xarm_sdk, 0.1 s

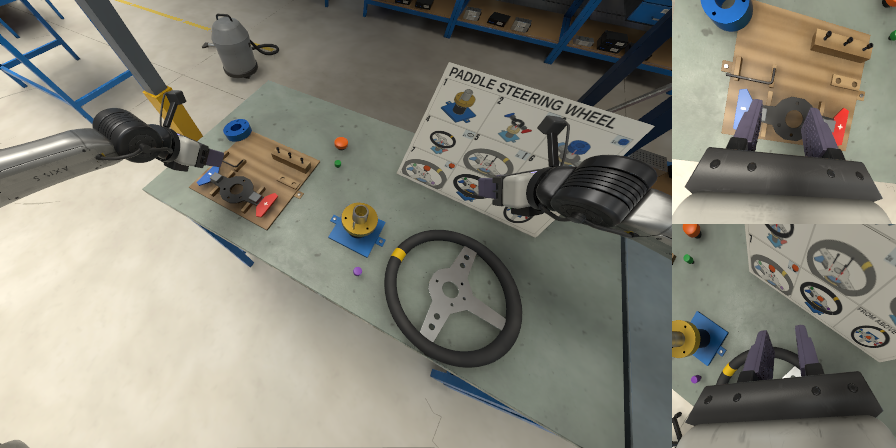R 507 -330 182, 63 14 -76, 21 -98 0, 29. L 640 325 135, 52 -28 -81, -46 -89 1, 50. Base. Head 0 63. Camera 223 0 563, 45 0 -89, 0 -100 0
right.set_servo_cartesian([507.2, -329.7, 181.5, -179.7, -40.1, 11.9])
right.set_gripper_position(264)
left.set_servo_cartesian([639.7, 325.1, 134.6, 179.5, -36.3, -26.9])
left.set_gripper_position(456)
base.move(0.0, 0.0, 0.0)
head.move(-0.1, 63.0)

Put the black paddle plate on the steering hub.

right.set_servo_cartesian([507.4, -329.8, 181.4, -179.7, -40.1, 11.9])
left.set_servo_cartesian([653.8, 349.5, 98.1, 179.9, -39.4, -28.3])
base.move(0.0, 0.1, 0.0)
